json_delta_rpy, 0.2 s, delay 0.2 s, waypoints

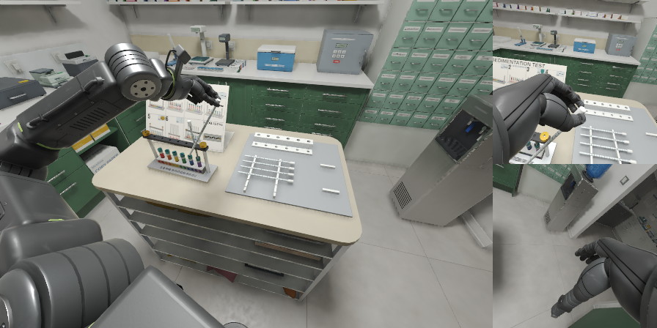R 415 -340 1111, 0 0 -100, 88 -48 0, 81, tips 13 -10 103, 18 89 104, 3 90 105, -11 90 102, -24 88 86. L 478 359 1200, 54 -49 -68, -72 -69 -8, 7, tips 13 -28 104, 20 -48 105, 5 -49 105, -8 -35 49, -17 -32 46. Base. Head 31 42. Camera 123 44 1394, 63 39 -67, 52 -85 0

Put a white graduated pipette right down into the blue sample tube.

{"right": {"position": {"x": 0.3, "y": -0.8, "z": 0.4}, "rotation": {"roll": 0.4, "pitch": 0.1, "yaw": 0.0}, "middle": {"middle_x": -0.1, "middle_y": 0.0, "middle_z": 0.0}}, "left": {"position": {"x": -26.6, "y": 79.4, "z": 44.8}, "rotation": {"roll": -15.1, "pitch": -10.6, "yaw": 9.3}, "grip": 0.00, "thumb": {"thumb_x": 1.0, "thumb_y": -8.8, "thumb_z": -3.2}, "index": {"index_x": -1.1, "index_y": 4.4, "index_z": -1.8}, "middle": {"middle_x": -0.2, "middle_y": 3.5, "middle_z": -1.4}, "ring": {"ring_x": -0.2, "ring_y": -0.2, "ring_z": -0.5}, "little": {"little_x": 0.4, "little_y": -0.9, "little_z": 1.2}}, "base": {"forward": -0.2, "left": -0.5, "turn_left": 0.1}, "head": {"pan": 0.1, "tilt": 0.0}}
